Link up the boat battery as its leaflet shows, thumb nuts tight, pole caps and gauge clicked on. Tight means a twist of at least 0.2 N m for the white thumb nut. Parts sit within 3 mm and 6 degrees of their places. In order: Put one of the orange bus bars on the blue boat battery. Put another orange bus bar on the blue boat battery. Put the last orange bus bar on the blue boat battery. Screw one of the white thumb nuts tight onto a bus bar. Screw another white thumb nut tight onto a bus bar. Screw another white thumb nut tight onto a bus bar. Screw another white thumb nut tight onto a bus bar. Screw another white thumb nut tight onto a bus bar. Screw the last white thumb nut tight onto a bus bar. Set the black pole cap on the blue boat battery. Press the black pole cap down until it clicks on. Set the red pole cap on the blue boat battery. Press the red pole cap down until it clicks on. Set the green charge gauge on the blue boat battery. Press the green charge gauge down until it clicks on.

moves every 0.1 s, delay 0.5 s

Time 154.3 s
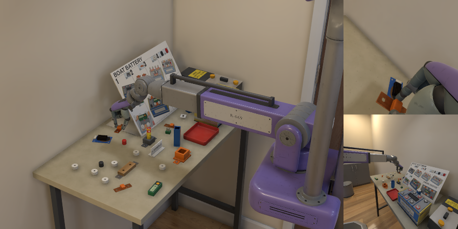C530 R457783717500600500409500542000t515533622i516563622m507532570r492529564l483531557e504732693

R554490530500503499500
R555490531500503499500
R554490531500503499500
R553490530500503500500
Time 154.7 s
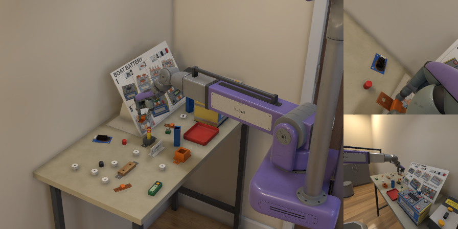C530 R481779730499600500411499545000t515533622i516563622m507532570r492529564l483531557e525728703

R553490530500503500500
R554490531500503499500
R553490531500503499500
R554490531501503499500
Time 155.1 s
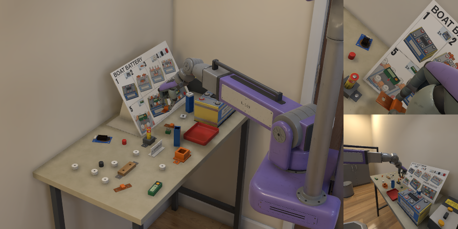C530 R505775744500600500413500549000t516533622i516563622m507532570r492529564l483531557e544725712

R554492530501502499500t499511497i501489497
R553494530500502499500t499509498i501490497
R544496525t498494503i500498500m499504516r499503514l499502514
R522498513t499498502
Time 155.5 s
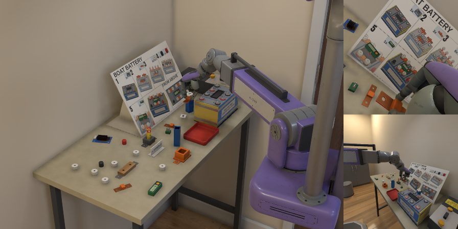C530 R528771757499600499415500553000t517540620i517557621m507532570r492529564l483531557e563722722

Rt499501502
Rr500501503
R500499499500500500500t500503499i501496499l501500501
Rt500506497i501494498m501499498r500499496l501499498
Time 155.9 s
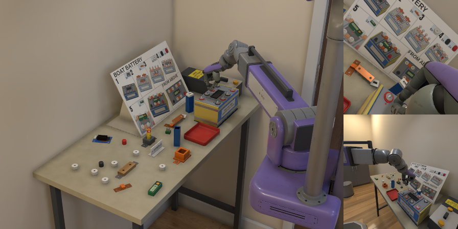C530 R550768769500600500417500555000t516542621i517554620m507532573r492529567l482531559e581719733

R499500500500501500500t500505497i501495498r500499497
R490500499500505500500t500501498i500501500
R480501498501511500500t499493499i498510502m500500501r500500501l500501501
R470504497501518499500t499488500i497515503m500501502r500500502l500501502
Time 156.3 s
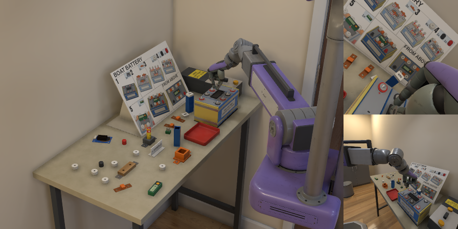C530 R551768770500600500417500555000t516540623i517553620m506536585r491532578l481532570e582719733

R461507497501523499500t499488501i498514503m500501503
R456509497502527499500
R453511496502529498500l500500501
R454516496502530498500t500499500
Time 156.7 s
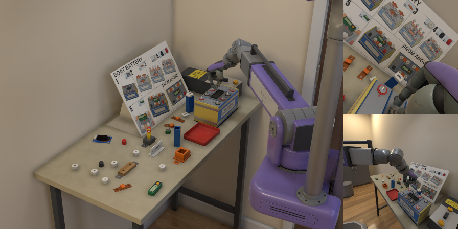C530 R547769770500600500422500562000t516539621i517554620m507535583r491531576l482532568e577720731

R457522497502531498500
R462526498501532498500l501500501
R466528499501534498500
R475528499500534498500
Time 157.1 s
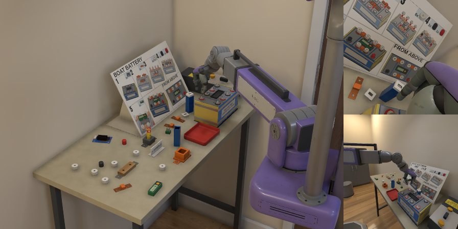C530 R529773769503600501452501587010t515528622i515568623m507536586r491531578l482532569e555723723

R482527499500533498500
R491523499500531498500
R498518499500528498500
R502512499499523499500
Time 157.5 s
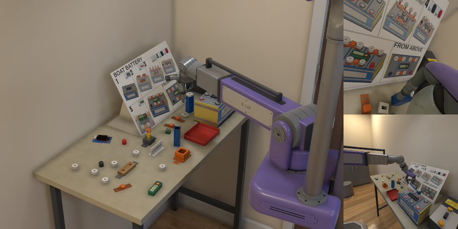C530 R512784768506600500498500600010t515527622i515568623m507536586r491531578l482532570e528732720

R503507499499518499500
R503503499499512499500
R502501499500507500500
R502500499500503500500
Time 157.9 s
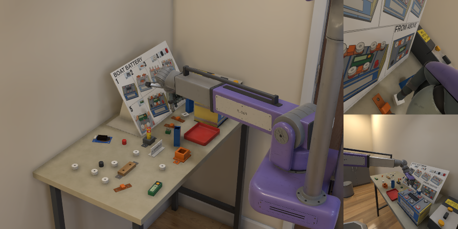C530 R507795768509600497543499590010t515527622i515568623m507536586r491531578l482532570e511741724

hold
hold
hold
hold
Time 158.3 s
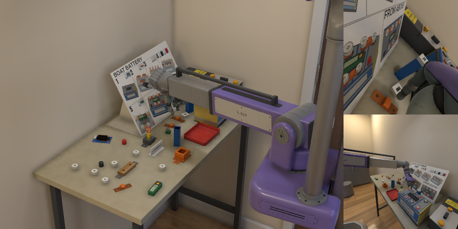C530 R508797767508599494560500580010t515527622i515568623m507536586r491531578l482532570e507743727

hold
R500499499
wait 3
R504503505
R506507509
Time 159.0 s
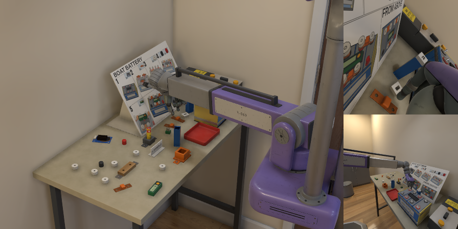C530 R508797767509599494561500579010t515527622i515568623m507536586r491531578l482532570e506744727

R507512510
R506515508
R504516504
R502515501
R501511499
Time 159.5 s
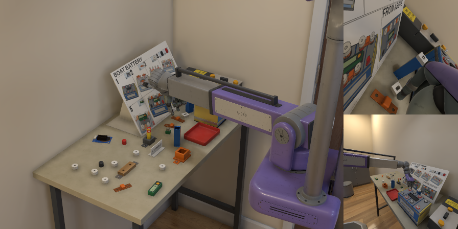C530 R509798769509599494561500579010t515527622i515568623m507536586r491531578l482532570e507745729

R500506499
R500502500
R501500500
Rt500502500i500497500
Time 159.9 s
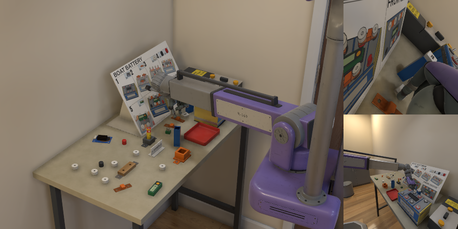C530 R511805771509599494561500579010t515527622i515568623m507536586r491531578l482532570e508751731

Rt500506500i500494499
hold
Rt500505500
Rt501502499i500502500
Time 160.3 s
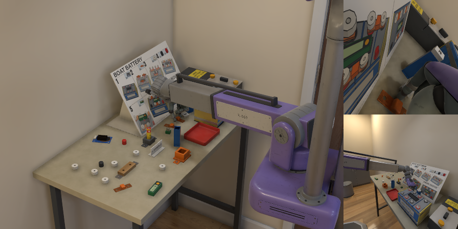C530 R510807771509599494561500579010t515527622i515568623m507536586r491531578l482532570e508753731

Rt501507497i500497499m500499499r500500498l500500499
Rt502512495i502491498m500498496r500499496l501499496
Rt502512496i502487498l502499496
Rt501510497m500498496r500499496l502500496
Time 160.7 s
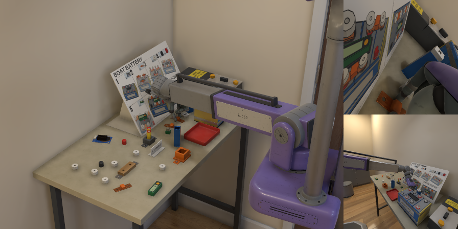C530 R510807771508599494561500579005t514530623i516564622m507536586r491531578l482532570e509753731

R500494499m500498496r500499496l502500496
R500488499m500498496r500499496l501499496
R501482500t501512496i501490498m500499496r500499496l501499496
R501480500m500499496r500499496l500499496
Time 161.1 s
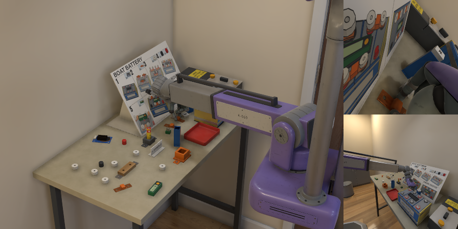C530 R511808771509599494561500579001t515533621i516564622m507535583r491530576l482531567e509753731

R501487500m500499496r500499496
Rm500499496r500499496l500500498
Rm500499496r500499496l500501498
hold
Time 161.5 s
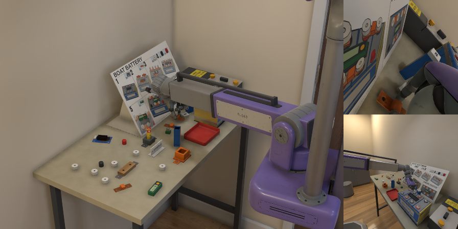C530 R510803771509599494561500580000t515532622i516562622m507533579r492529572l484530562e509749731

R500497499500499500500m500500497r500500497
R501489500500495500500
R502480502500488500500
R504471503500479500500m500501498r500501498
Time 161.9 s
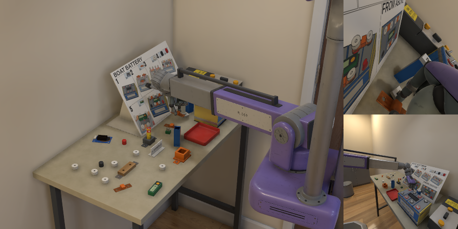C530 R511800771509599494561500579000t515532622i516562622m507531573r492528567l483530558e509746731

R507465504499471500500
R513459505500466500500
R519458505500463500500
R528464503500462501500
R536472502500463501500
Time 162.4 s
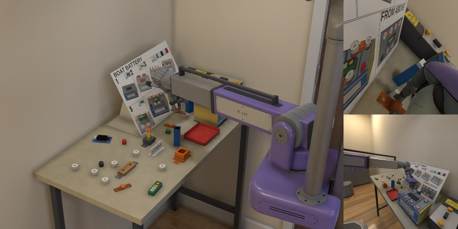C530 R511794772510599495550500587000t515532622i516562622m507532571r492528566l483531557e513740729

R544479502500463501500
R549485502500464500500
R553494502501468501500
R554502502500472501500
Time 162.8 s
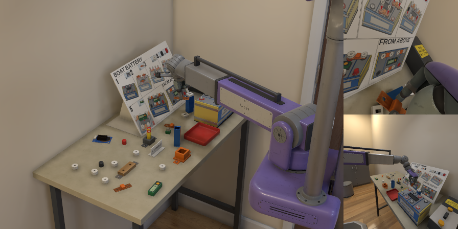C530 R517778774512599499500501600000t515532622i516562622m507532570r492529565l483531557e533725726

R550506502500475500500
R544508502500478500500
R534508502500484500500
R525508501499489500500
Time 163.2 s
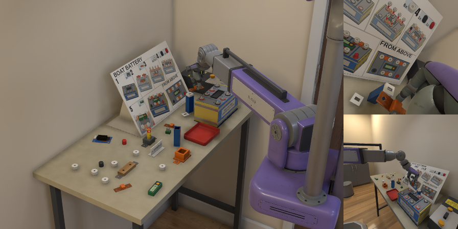C530 R536770775509599505448500585000t515532622i516562622m507532570r492529565l483531557e563720728

R516506500499493499500
R510504500500496499500
R505502500
hold
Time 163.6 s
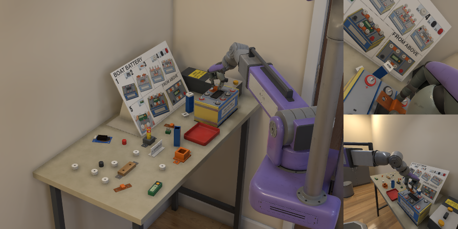C530 R557772776506599509422499562000t515532622i516562622m507532570r492529565l483531557e584723734

hold
hold
hold
hold
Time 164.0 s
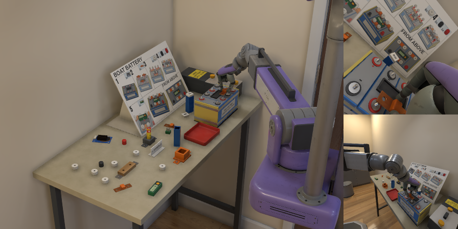C530 R563775777505599509416500555000t515532622i516562622m507532570r492529565l483531557e589725735

R499500499
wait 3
R501502500
R501505500
R501508499
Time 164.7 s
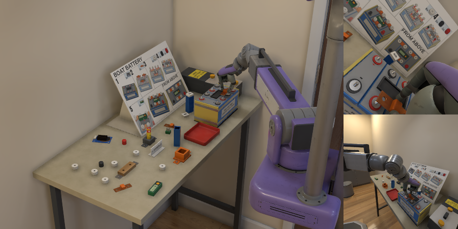C530 R563775777506599509416500555000t515532622i516562622m507532570r492529565l483531557e589725735

R500509499
R500507500
R500506500
hold
hold
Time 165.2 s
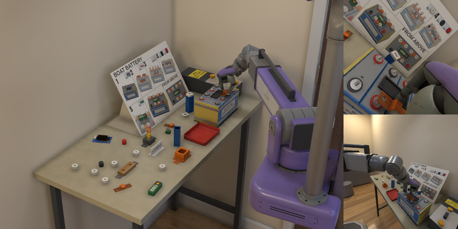C530 R563777777506599509416500555000t515532622i516562622m507532570r492529565l483531557e589727735

hold
R500500499t501509497i501493498r500500498
Rt500503499i500497499r500500499
Rt500499500i500499500r500500501
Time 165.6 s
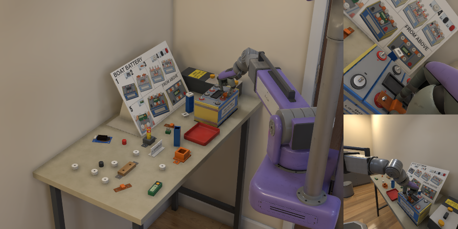C530 R563781777506599509416500555000t515532622i516562622m507532570r492529565l483531557e589729736

Ri500500501r500500501
Rt500499500r500500499
Rt500499500i500501500r500500499
Rt500497500i499503500
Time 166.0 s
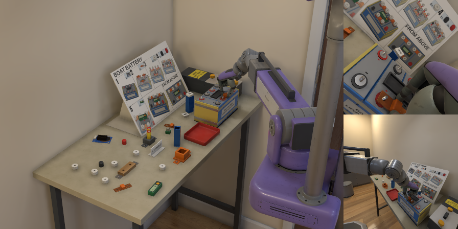C530 R563781777506599509416500555001t515532622i516563622m507533570r492528565l483531557e589729735

Rt500495500i499506501m500500504r500500503l500500502
Rt501496500i500505500m500501507r499501506l499501505
Rt501498500i500503500m500502512l500499507
R500498500m500502507r499502508l500500509
R499494500m499502506r500502506l500501508
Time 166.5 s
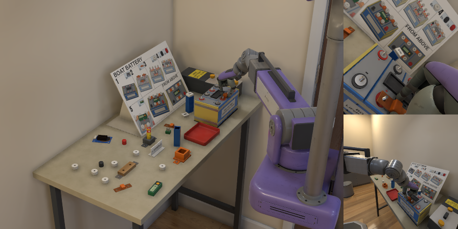C530 R563781777506599509416500555005t514529622i515565623m507533570r492528566l483531557e589729735

R499490500r500501503
R500487499m500501503r500501502l500502504
R500487499m500501503
R500492499m500501503
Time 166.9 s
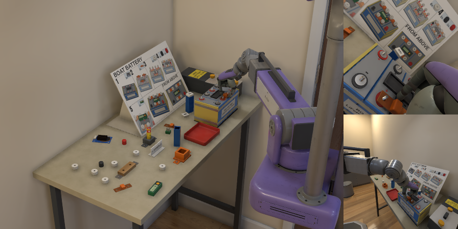C530 R563780777506599509416500555011t515526622i515568623m507534580r491530573l483530564e589729735

Rl500500501
Rm500501502
hold
R499498499500501500500t500497500i500503500m500500501
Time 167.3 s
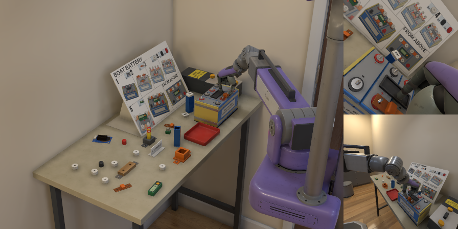C530 R563776777506599509416500555012t515526622i515569623m506535584r491531578l482532569e589725735

R493494497500507500500t500494500i500506500
R486489493499514500500t500494500
R477485487499522500500
R469484482499529499500
R459488482499534499500
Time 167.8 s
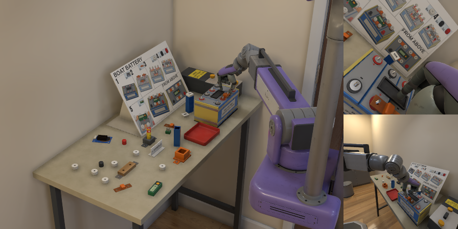C530 R563775777506599509417500555013t515525622i515570623m506537586r491532578l482532570e589725735

R452493485499536500500
R450499486498536500500
R451505487498536500500
R453512499499534500500
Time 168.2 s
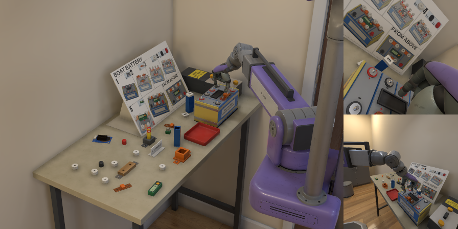C530 R554770772509600504438502578021t515520622i515575623m506536587r491532578l482532570e576720726

R454519512500533500500
R456526516500532501500
R459531514500531501500
R471535514500527500500
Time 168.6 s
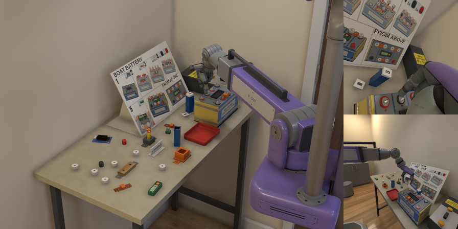C530 R533769765510599497487505599022t515520622i515575623m506536587r491532578l482532570e548719718

R485536515500522500500
R495531512500517501500
R500524507500512502500
R502515503500508501500
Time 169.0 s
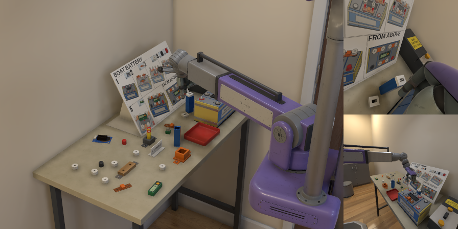C530 R513780770507600492535505594022t515520622i515575623m506536587r491532578l482532570e519728727

R502509501500505500500
R502504500500503501500
hold
R501499500500500500500
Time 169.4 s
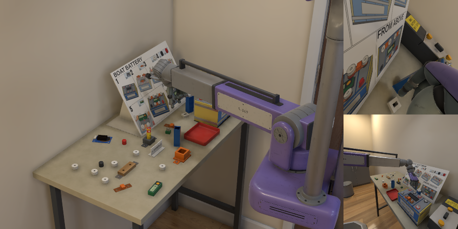C530 R509794776503600491558505581022t515520622i515575623m506536587r491532578l482532570e510740736

hold
hold
R501505500
R503512501
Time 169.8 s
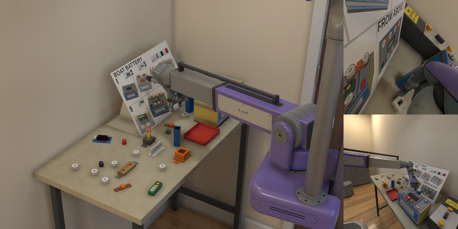C530 R509797776502600491563506578022t515520622i515575623m506536587r491532578l482532570e509742737

R503516502
R502517501
R501513500
R501509499
